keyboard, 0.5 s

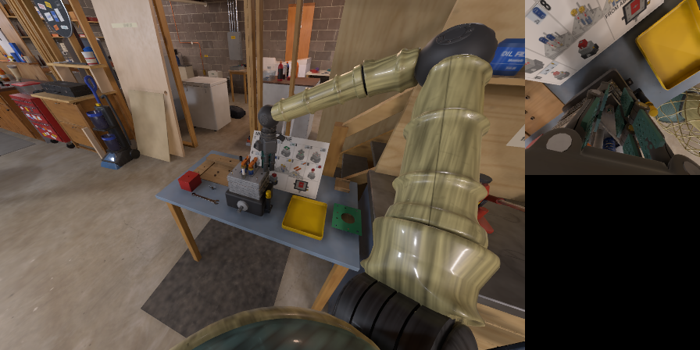R 24 469 670, 0 100 0, 26 0 -97, 21. Base. Head -32 38. Camera 684, 0 62 79, 100 0 0

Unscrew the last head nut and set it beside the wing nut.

> a5 s14 e59
